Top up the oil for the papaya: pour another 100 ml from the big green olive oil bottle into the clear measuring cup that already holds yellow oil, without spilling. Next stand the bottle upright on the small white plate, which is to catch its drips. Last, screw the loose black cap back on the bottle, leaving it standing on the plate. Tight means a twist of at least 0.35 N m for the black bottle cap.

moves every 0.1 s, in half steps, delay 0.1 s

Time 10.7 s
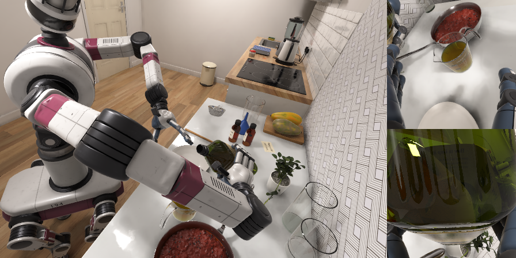C537 R547614359504527596553418521073t500454645i523545647m500545647r477545647e476559311 L495622379534545417413549492126t500576645i523426647m500426647r477426647e448568497

hold
hold
L499498502
R498494500
hold
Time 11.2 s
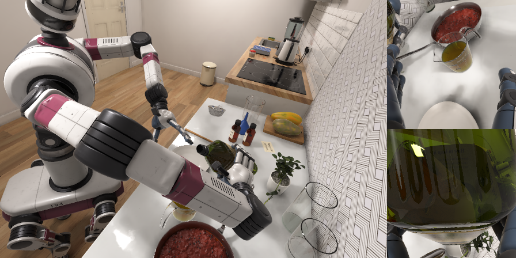C537 R547614360504527596553418521073t500454645i523545647m500545647r477545647e476559311 L495622380534545418413549492126t500576645i523426647m500426647r477426647e448568497

hold
R498496500501500498500
hold
R499498502501498496500
R499502502502496493500
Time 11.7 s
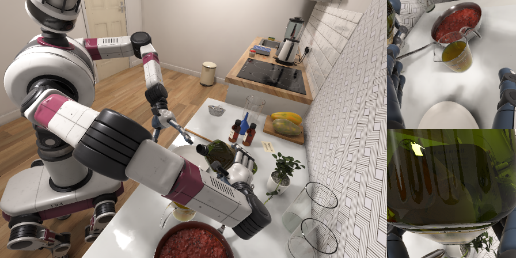C537 R546614360504527596553418521073t500454645i523545647m500545647r477545647e475559310 L495622380534545418413549492126t500576645i523426647m500426647r477426647e448568497

R499510506504494489500
R501518512506492484500
R500526518510490481500
R503534522511486477500
R504540524512486474500
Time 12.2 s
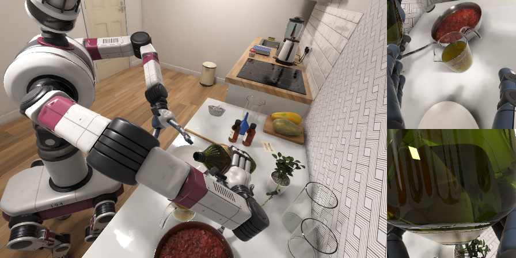C537 R547619363499522598541411520073t500454645i523545647m500545647r477545647e479564312 L495622380534545418413549492126t500576645i523426647m500426647r477426647e448568497

R506542523514488474500
R507542521514490474500
R510538518516494472500
R509530512514496474500
R506520507513500478500t500535492i500479497m500479497r500479497
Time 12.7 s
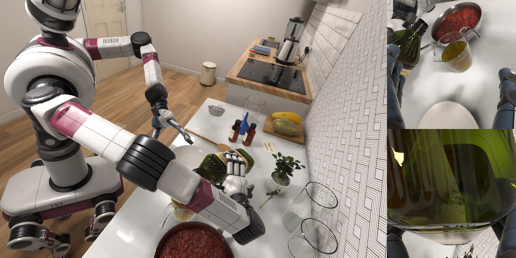C537 R549631369493510599517402511074t500453645i523545647m500545647r477544647e486580321 L495622380534545418413549491126t500576645i523426647m500426647r477426647e448568497

R503510503512500483500t500538491
R500502502509500486500
R500496502506500490500
R500492500504500493500
R500490500503500495500
